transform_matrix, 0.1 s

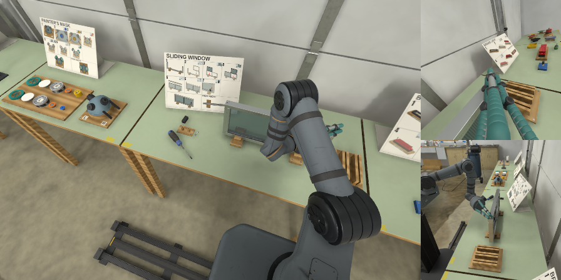R 644 -104 253, 66 -75 -6, -65 -60 46, 11. Base. Camera 8 194 879, 54 20 -82, 34 -94 0
matrix: 0.380 -0.650 0.658 0.644 0.267 -0.603 -0.751 -0.104 0.885 0.462 -0.056 0.253; gripper: 0.011
base: 0.000 0.000 0.000

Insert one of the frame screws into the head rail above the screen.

matrix: 0.381 -0.651 0.657 0.644 0.267 -0.603 -0.752 -0.104 0.885 0.462 -0.056 0.255; gripper: 0.021
